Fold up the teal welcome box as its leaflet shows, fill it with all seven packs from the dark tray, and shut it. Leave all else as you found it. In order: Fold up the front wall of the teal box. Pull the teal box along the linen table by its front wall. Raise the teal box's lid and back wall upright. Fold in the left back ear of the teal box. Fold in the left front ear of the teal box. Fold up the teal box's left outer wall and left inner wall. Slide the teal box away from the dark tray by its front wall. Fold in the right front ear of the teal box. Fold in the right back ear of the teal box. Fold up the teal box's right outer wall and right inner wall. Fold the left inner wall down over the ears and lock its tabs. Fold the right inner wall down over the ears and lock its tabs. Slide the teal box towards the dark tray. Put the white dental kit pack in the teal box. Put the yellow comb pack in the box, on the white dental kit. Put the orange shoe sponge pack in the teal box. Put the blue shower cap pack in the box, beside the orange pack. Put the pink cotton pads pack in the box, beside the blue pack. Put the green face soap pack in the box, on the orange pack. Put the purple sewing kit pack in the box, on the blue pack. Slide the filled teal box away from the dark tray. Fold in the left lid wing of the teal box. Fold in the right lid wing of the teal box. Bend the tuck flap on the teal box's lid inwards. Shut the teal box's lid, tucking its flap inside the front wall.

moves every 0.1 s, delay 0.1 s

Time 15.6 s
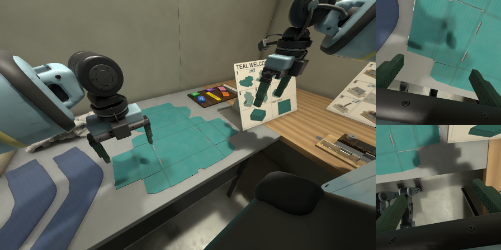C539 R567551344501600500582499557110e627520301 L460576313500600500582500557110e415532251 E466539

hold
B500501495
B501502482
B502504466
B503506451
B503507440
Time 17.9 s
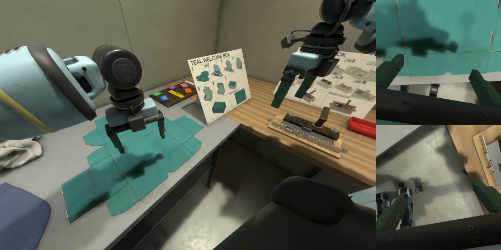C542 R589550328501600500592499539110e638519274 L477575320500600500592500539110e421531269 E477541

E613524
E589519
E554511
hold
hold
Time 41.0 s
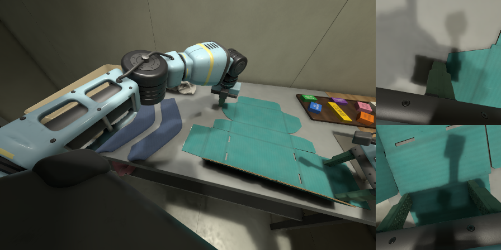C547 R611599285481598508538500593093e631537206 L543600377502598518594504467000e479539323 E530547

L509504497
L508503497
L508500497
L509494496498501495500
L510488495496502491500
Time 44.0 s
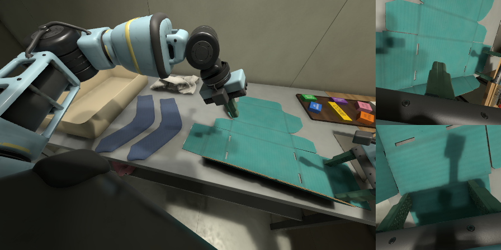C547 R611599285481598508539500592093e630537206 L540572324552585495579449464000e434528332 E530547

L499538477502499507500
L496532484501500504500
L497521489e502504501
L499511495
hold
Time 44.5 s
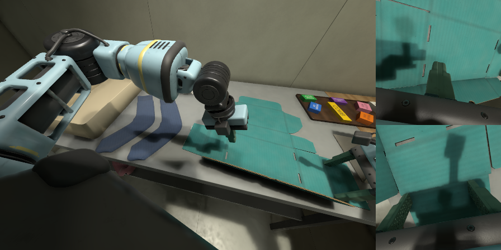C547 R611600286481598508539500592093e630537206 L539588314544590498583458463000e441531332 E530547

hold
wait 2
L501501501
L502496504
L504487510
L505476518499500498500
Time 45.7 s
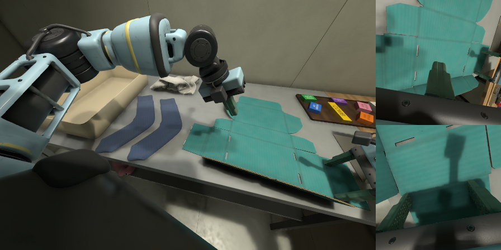C547 R611599285481598508539500592093e630537205 L539566333559580491573441465000e431530332 E530547

R492491504501499501500e499494501 L502500552496502490500
R479484511502498503500e497492508 L506508549498501495500
R468484517502497505500e495493516 L502510542
R461491520502497507500e494499520 L489513535
R456494521503497507477e493500522 L478514527502500499500
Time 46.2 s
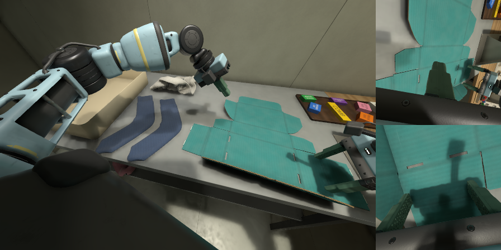C547 R598594292474596510535500594093e628535211 L538571357567573487566434466000e432539332 E530547

R454498519502498506500e492502523 L471517519504500498500
R456503516502499506500e492505522 L473527507507500496500
R461508514502500505500e493506518 L482538493512500493500
R472512510501500504500e494507515 L496542482513500492500
R487516504e497508508 L511537477510501493500
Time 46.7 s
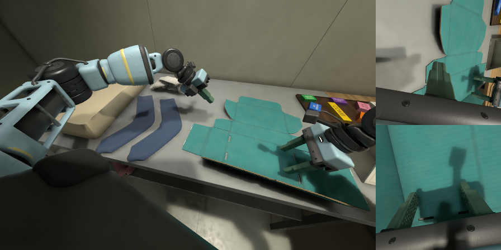C547 R577596300465593512534500594070e624537222 L527586358573568498560434455000e417548330 E530547

R498517501e500508501 L520528480506501496500
R501516500501500500500e500507501 L521518485
R501514500 L515508492
L506504498
hold
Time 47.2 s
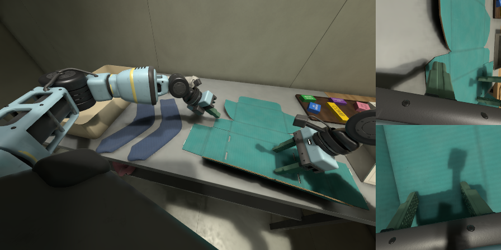C547 R577600301464592513534500594070e624540223 L535595352576565501557434451000e421551331 E530547

hold
hold
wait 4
R500504500 L501501510498500500500
R503494499499500499517 L501501520495501500500
R515486493499500498500 L502503528492502499500
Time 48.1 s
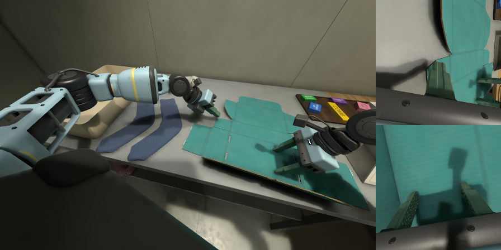C547 R577599300465593512534500594070e624539223 L535595355575566498557433453000e422552331 E530547

R529483487499501496500 L504502532490503499500
R540488483499501495500e508489478 L506503532491502499500
R545494481498501494500 L509503530493501499500
R546499479498501493500 L511504529494500499500
R544504479497500493500 L512504526494500499500
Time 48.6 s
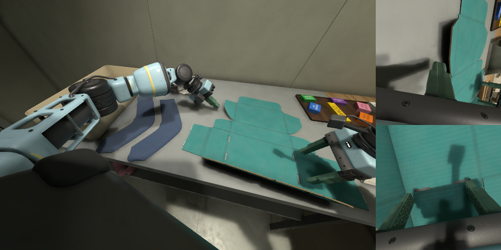C547 R597594291474596510535500594087e628536211 L539597372576563486554425462000e438559332 E530547

R539508482498500494500 L514503519495500499500
R531513485498500495500e504502485 L517502511497500498500
R517516491e502503493 L519501502499500498500
R505516498e500504500 L518499497500500498500e515499498
R500515500 L515494495499500497500
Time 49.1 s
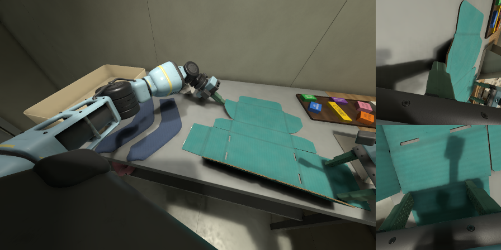C547 R610599285480598507535500594087e630536205 L547597377578560482552422466000e451559331 E530547

R500515501 L512490495499500496500
R500516500 L512493496499501497500
L513496497499501498500
R499516500 L513502496
L511507497
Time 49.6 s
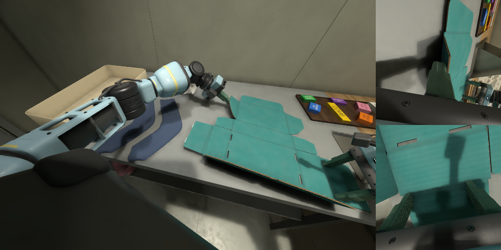C547 R611600285481598507535500594088e630538206 L554594375581555480547419467000e457560330 E530547

L510510498500499501500
L509510498501499503500
L507507498
L505502500
L502498500500500501500
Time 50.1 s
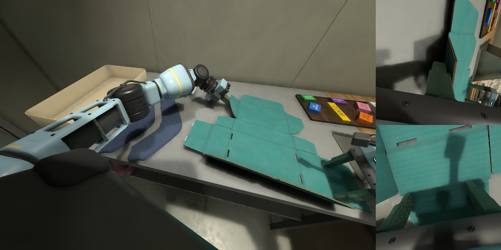C547 R611600285481598507535500594088e630537206 L557597374580557481550420466000e460560329 E530547

L501492499499500502500
L501487499499500503500
L501482497499500503500
L500476493499500504500
L499473489498499505500e489479505
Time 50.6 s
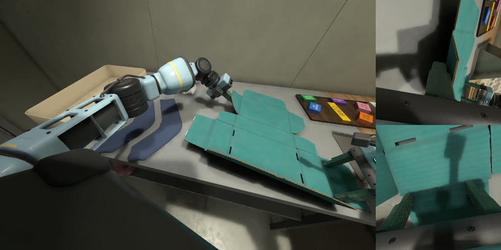C547 R611600285481598507535500594088e630537206 L557589371577561481554422467000e458555331 E530547

L499471483497499504500e486476506
L497472479497500504500e483480504
L496478481497501503500
L497484485497500501500
L498493492
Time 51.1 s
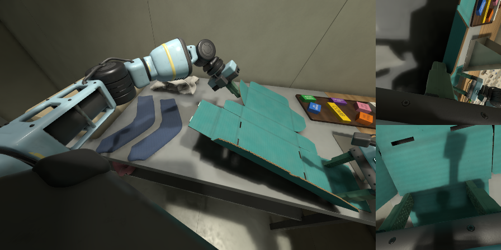C547 R611600285481598507535500594088e630537206 L555576362574564478558424471000e452547332 E530547

hold
hold
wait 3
L503502501
hold
hold
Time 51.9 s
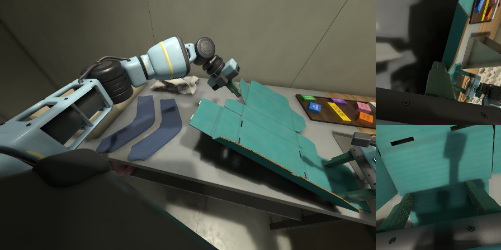C547 R611600285481598507535500594088e630537206 L555575361574564478558423472000e450546333 E530547

hold
L504509510501500500500
L506518518502500499500
L507528523503501498500
L507534525503500496500
